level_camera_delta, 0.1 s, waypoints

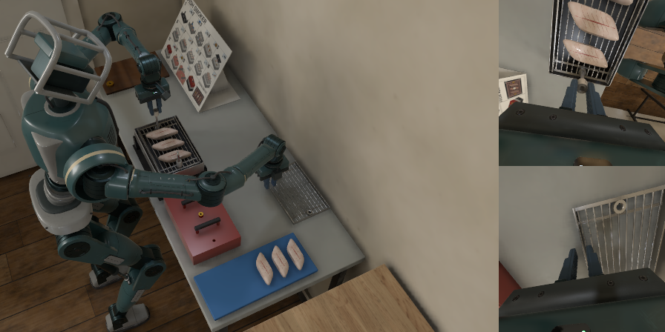R 121 1481 1121, 0 100 0, 88 0 47, 18. L -295 1333 1329, 0 100 0, -88 0 -47, 18. Base. Camera 2319, 2 78 63, 100 -3 0

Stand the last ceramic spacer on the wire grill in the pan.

R500499500 L500505500500500500495 B499500500
